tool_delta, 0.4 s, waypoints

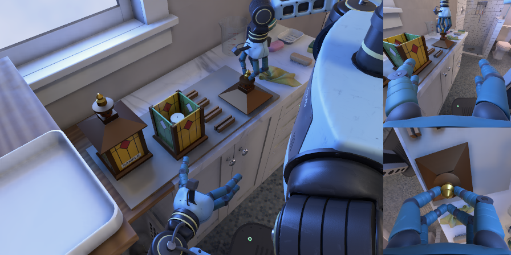R 185 577 768, 0 100 0, -44 0 90, 18, tips 19 -16 130, 19 17 130, -19 5 127, -19 -5 127. L 13 549 335, 39 24 89, 91 0 -40, 112, tips 19 66 131, 19 -66 131, -19 -66 131, -19 66 131. Base. Camera 700, -4 74 67, 100 6 0

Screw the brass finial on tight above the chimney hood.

R509484501500500622485t499520491i501471485m500483490r500517490 L500500500500500500500 B500500500
